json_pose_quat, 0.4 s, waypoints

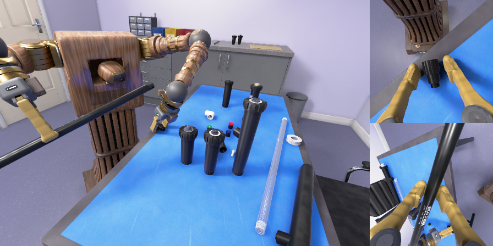R 554 -225 179, 50 30 -81, -85 -3 -53, 20. L 400 119 21, -49 -9 -87, -18 98 0, 44. Camera 999 -163 418, -71 49 -50, 54 84 4
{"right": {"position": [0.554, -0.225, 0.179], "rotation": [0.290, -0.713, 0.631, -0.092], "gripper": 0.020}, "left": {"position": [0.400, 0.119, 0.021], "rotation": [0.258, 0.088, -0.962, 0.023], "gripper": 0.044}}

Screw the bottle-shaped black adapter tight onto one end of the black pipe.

{"right": {"position": [0.553, -0.225, 0.180], "rotation": [0.290, -0.713, 0.631, -0.093], "gripper": 0.000}, "left": {"position": [0.400, 0.118, 0.021], "gripper": 0.000}}
